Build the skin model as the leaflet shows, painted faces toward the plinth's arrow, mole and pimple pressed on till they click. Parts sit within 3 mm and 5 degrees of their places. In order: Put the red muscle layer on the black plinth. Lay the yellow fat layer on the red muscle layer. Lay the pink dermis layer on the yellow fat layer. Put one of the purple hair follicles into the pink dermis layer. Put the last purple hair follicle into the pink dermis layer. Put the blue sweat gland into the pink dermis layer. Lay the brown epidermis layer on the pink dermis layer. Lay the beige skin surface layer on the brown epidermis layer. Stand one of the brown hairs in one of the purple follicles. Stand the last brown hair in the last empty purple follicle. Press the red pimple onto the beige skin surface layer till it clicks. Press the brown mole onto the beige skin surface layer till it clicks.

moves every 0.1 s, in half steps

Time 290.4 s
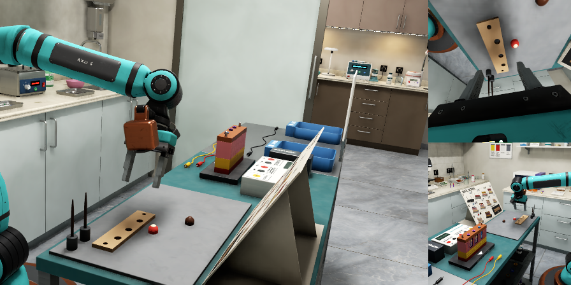C515 R465596490486591460595500468068

R457536415488500503500
R473530448490500501500
R486518473
hold
R498500498
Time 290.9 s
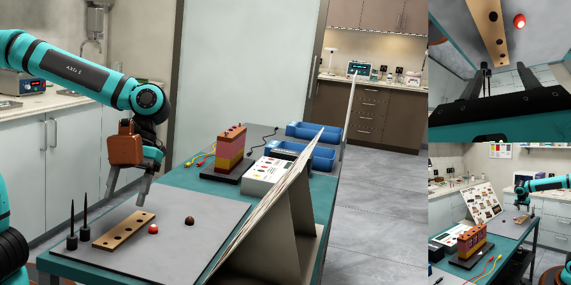C515 R460602478486588455595499468068

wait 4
R500500502
hold
hold
hold
R498520502500502502500
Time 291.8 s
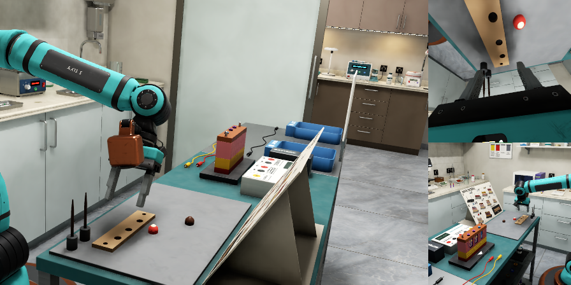C515 R460602478485588455595499468068

R498542502
R498570502
R498580502
R498574502
R498556500
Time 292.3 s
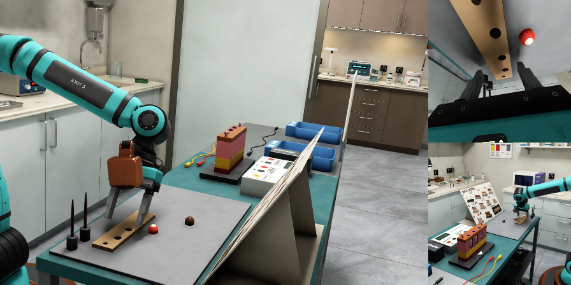C515 R460615478484588455595500467068

R498532500
hold
hold
R498498502500500500462
hold
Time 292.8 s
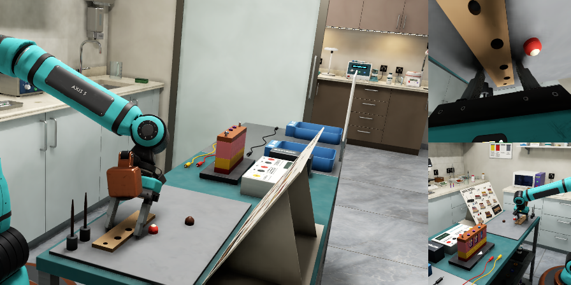C515 R460620478484588455595500468053

hold
hold
R500494500
R500476500500498500500
R500454500500494500500
R500432502500482500500
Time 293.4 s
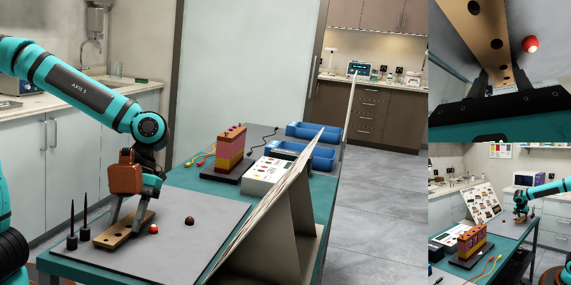C515 R460617478485588455595501469049

R504420506500468500500
R509414513500458498500
R513416519500454498500
R518418527500454498500
R520424533500456500500
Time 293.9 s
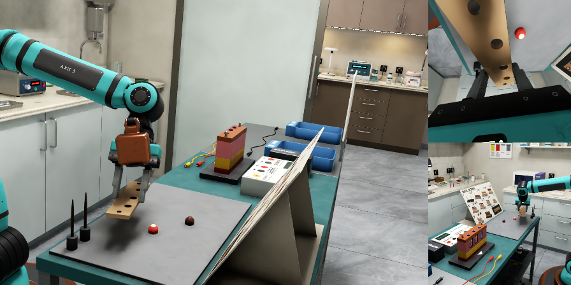C515 R462600481498588452600500496049

R518438531500462500500
R514454527500472500500
R507474516500482500500
R503486508
hold
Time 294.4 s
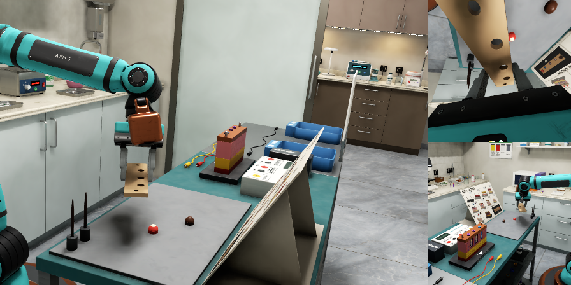C515 R465591486507588453599501516049

hold
hold
R505496516500492498500
R516492533500482498500
R527488556500470498500
R536484570500462498500
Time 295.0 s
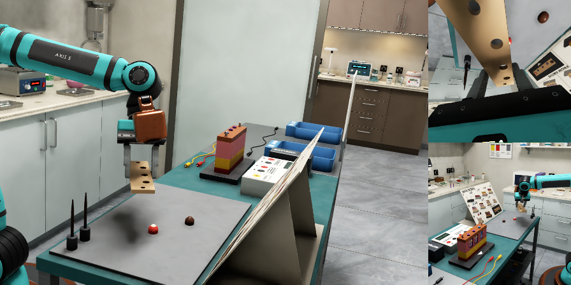C515 R468590491512588453597500525049

R541484581502456498500
R543482585502452500500
R545482587502450500500
R544482589500450500500
R544482589502452498500
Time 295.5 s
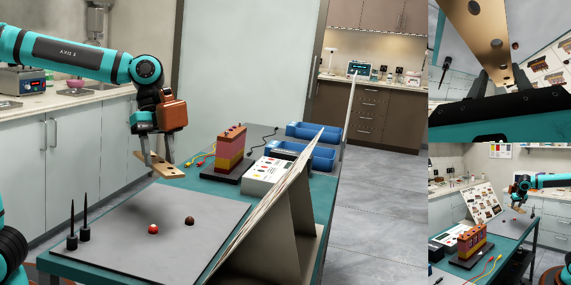C515 R477587508526588460583501556049

R542482591502452498500
R542482589502452498500
R542482591502450500500
R542484591502450500500
R542482591502450500500
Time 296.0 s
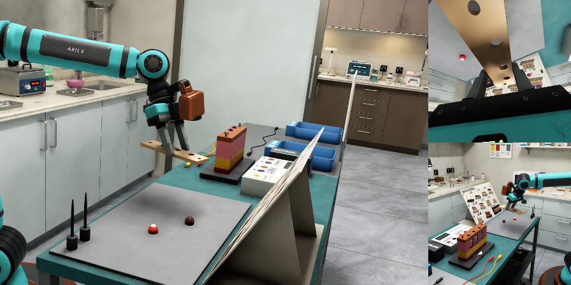C515 R486584527539588472558500581049

R542482591502452498500
R540482591502452498500
R540482591502452498500
R540482591500450500500
R540482591500450500500
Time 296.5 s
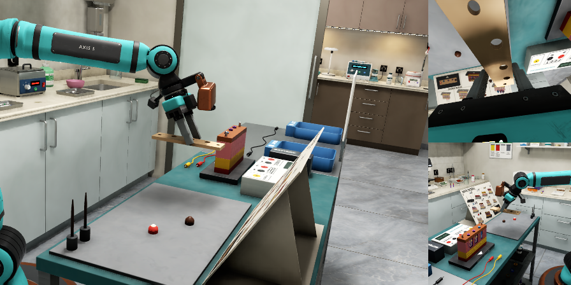C515 R495580546546588487526500597049

R540484591502450500500
R538482591502452498500
R538482591502452498500
R538482591502452500500
R538482591502450500500
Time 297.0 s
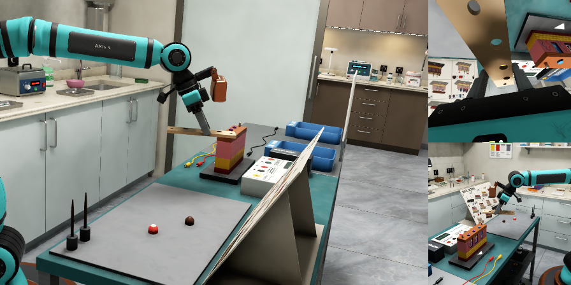C515 R504577566548588504491500600049

R538482591502450500500
R536480590502450500500
R536482590502452500500
R536480588502452500500
R536482588502450500500
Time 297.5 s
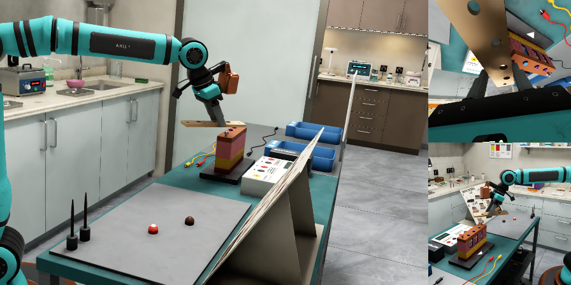C515 R512574585542588521456500590049

R534482588502450500500
R535484586502450498500
R533486586502452498500
R533488584502452500500
R531490580502452500500
